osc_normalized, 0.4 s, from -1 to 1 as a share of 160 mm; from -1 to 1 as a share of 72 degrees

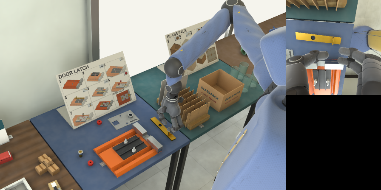R 524 -272 87, -3 1 -100, -94 34 3, 26, tips 0 -25 159, 15 24 160, -15 23 160. Base. Camera 73 862 1283, 37 -68 -64, -85 -52 7

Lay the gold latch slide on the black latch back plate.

[-0.033, -0.085, -0.176, -0.001, 0.010, -0.034, 0.66, 0.000, 0.000, 0.000, 0.000, 0.000, 0.000, 0.000, 0.000, 0.000, 0.000, 0.000, 0.000]
